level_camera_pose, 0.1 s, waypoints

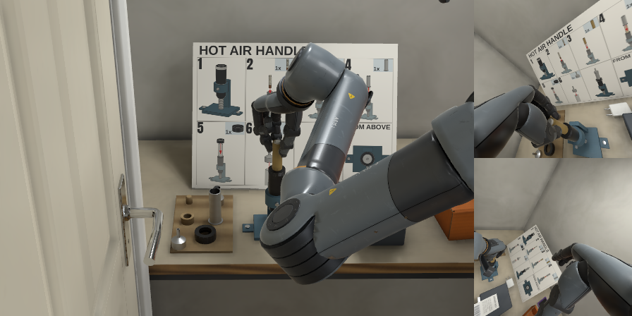R 292 433 1254, 0 100 0, -55 0 84, 96, tips 17 -13 122, 29 106 123, 6 107 125, -18 107 121. L 71 723 1230, -3 100 -1, 53 1 -85, 10, tips 17 -33 123, 25 -59 124, 6 -59 124, -14 -43 56. Camera 909, 0 52 85, 100 1 0
R573608564500600500445500584096t500500500i500500500m500500500r500500500 L518681557497600499553501415010t500500500i500500500m500500500r500500500

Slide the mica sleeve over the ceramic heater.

R573608563 L518681557497600499553501415017t500504500i500496500m500496500r500501500
